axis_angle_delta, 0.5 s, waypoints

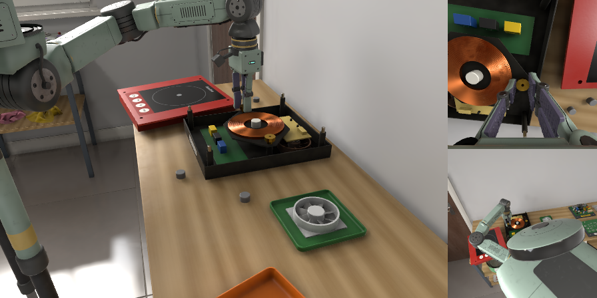R 686 -201 70, 0 0 -100, 39 92 0, 23. Base. Camera 15 -794 441, 61 62 -50, 70 -72 -3

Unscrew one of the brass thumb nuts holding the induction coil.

position: 0.0 0.0 0.0; rotation: 0.00 0.00 1.00 69.5; gripper: 1.2
base: 0.0 0.0 0.0
